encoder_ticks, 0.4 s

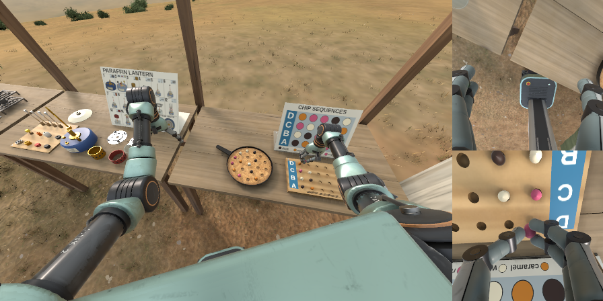R joints 24 39 53 36 -84 -89, 484 -574 79, 0 1 -100, 41 91 1, 5, tips 0 -12 145, 12 10 146, -12 11 146. L joints 48 -10 65 -7 -114 95, 628 150 267, 0 0 -100, 0 -100 0, 126, tips 0 75 145, 12 -74 147, -12 -74 147. Torso joints 859. Base. Camera 127 -20 793, 59 -14 -79, -23 -97 0
2324,2490,2646,2452,1094,1040,5,0,-12,145,12,10,146,-12,11,146,2599,1930,2791,1963,751,3126,126,0,75,145,12,-74,147,-12,-74,147,859,0,0,2048

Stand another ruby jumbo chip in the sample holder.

2380,2507,2518,2448,1143,960,0,0,-3,142,12,4,144,-12,4,144,2599,1931,2792,1963,751,3126,126,0,75,145,12,-74,147,-12,-74,147,859,0,0,2048
